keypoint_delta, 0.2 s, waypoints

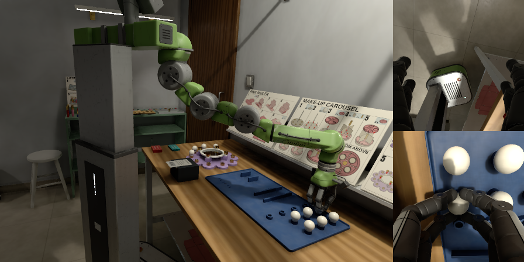R 492 492 837, 0 100 0, -90 0 -44, 2, tips 19 -9 145, 18 9 147, -18 10 146, -18 -10 148. L -577 388 1601, 0 100 0, 82 0 57, 126, tips 18 74 147, 18 -74 147, -18 -74 147, -18 74 147. Base. Camera 539, 1 25 97, 100 -4 0

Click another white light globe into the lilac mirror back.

R500500500496500498505500501t500511496i500479489m500481491r500523489 L500500500 B500500500
